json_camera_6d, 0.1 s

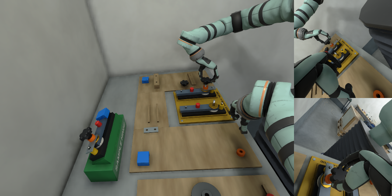R 281 -87 728, 11 79 60, 85 24 -46, 32, tips 13 15 104, 20 61 105, 5 60 105. L 289 82 504, 12 79 60, -2 61 -79, 30, tips 13 -10 91, 13 -69 91, 5 -36 62. Base. Camera 501, -11 -79 -60
{"right": {"position": [0.281, -0.087, 0.728], "rotation": [0.509, -0.567, 0.648, 0.854, 0.236, -0.464], "gripper": 0.032, "thumb": [0.013, 0.015, 0.104], "index": [0.020, 0.061, 0.105], "middle": [0.005, 0.060, 0.105]}, "left": {"position": [0.289, 0.082, 0.504], "rotation": [0.992, -0.082, -0.094, -0.024, 0.611, -0.791], "gripper": 0.030, "thumb": [0.013, -0.010, 0.091], "index": [0.013, -0.069, 0.091], "middle": [0.005, -0.036, 0.062]}, "base": [0.000, 0.000, 0.000]}

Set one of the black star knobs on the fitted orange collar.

{"right": {"position": [0.281, -0.086, 0.731], "rotation": [0.508, -0.572, 0.644, 0.852, 0.227, -0.471], "gripper": 0.018, "thumb": [0.015, 0.039, 0.098], "index": [0.018, 0.047, 0.102], "middle": [0.005, 0.048, 0.101]}, "left": {"position": [0.289, 0.082, 0.505], "rotation": [0.992, -0.082, -0.094, -0.024, 0.611, -0.791], "gripper": 0.030, "thumb": [0.012, -0.010, 0.091], "index": [0.013, -0.069, 0.091], "middle": [0.005, -0.036, 0.062]}, "base": [0.000, 0.000, 0.000]}
